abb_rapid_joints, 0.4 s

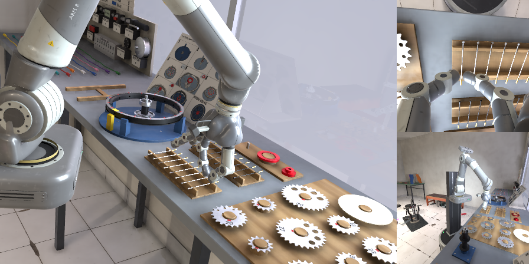R joints 12 15 17 120 -12 57 -130, 488 56 62, -6 11 -99, -45 88 13, 5, tips 0 -18 175, 30 124 158, 0 10 176, -30 124 158. Torso joints 680. Base. Camera 232 -864 552, 21 90 -38, 98 -16 15
MoveAbsJ [12.4,14.9,17.3,119.7,-12.0,57.2,-130.3], vmax, fine, tool0;
g_MoveTo 4.6;
Set_thumb [0.0,-17.8,175.1];
Set_index [30.3,123.9,157.7];
Set_middle [0.0,10.1,176.5];
Set_ring [-30.3,123.9,157.5];
Set_torso [680.0];
Set_base [0.0,0.0,0.0];

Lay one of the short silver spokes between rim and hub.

MoveAbsJ [12.3,15.0,17.3,120.0,-11.9,56.3,-129.8], vmax, fine, tool0;
g_MoveTo 5.9;
Set_thumb [0.0,-16.2,176.1];
Set_index [30.3,124.8,157.2];
Set_middle [0.0,14.0,177.8];
Set_ring [-30.3,124.5,156.7];
